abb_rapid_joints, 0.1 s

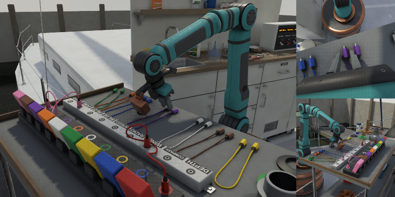R joints 27 3 107 -2 98 -3, 508 -230 27, -44 18 -88, 39 92 0, 28. Camera 1389 131 436, -83 -42 -37, -46 89 0
MoveAbsJ [26.5,2.9,107.2,-1.7,98.0,-3.3], vmax, fine, tool0;
g_MoveTo 28.0;

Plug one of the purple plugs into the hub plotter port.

MoveAbsJ [26.5,2.6,108.3,-1.7,97.0,-3.2], vmax, fine, tool0;
